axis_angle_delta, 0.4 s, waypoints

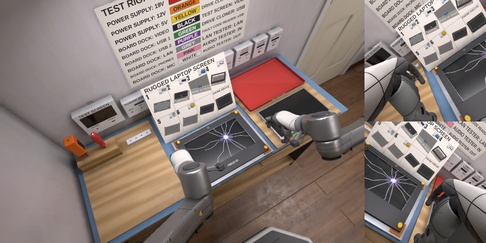R 557 -155 945, 0 0 -100, 100 0 0, 44, tips 12 8 132, 16 89 131, 6 47 80, -11 43 72. L 598 231 975, 0 0 -100, -100 -1 0, 45, tips 12 -7 133, 16 -90 132, 6 -47 81, -10 -44 71. Base. Camera 335 300 1726, 51 -17 -85, -46 -88 -10

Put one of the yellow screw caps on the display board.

right position: 0.1 0.0 0.0; rotation: -0.14 0.96 0.25 0.1; gripper: 2.1; thumb: 0.4 1.6 -1.0; index: 0.1 -1.6 -0.7; middle: 0.0 0.0 0.0; ring: 0.0 0.0 0.0
left position: 0.0 0.0 0.0; rotation: -0.94 -0.30 0.19 0.1; gripper: 3.2; thumb: 0.2 -1.2 -0.7; index: 0.1 0.8 -0.5; middle: 0.0 0.0 0.0; ring: 0.0 0.0 0.0
base: 0.0 0.0 0.0
